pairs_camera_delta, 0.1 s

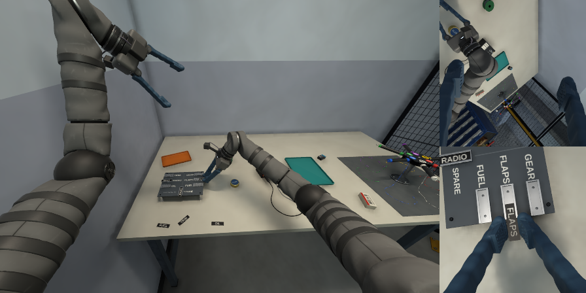R -65 154 752, -55 71 45, -6 -56 82, 14. L -155 -201 506, 57 31 76, 26 -95 19, 124. Camera 596, 0 -83 -56

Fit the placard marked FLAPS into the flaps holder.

R: position x=+0 y=+0 z=+0 rotation rx=+0.0 ry=+0.0 rz=+0.1 grip=+7 | L: position x=+0 y=+0 z=+0
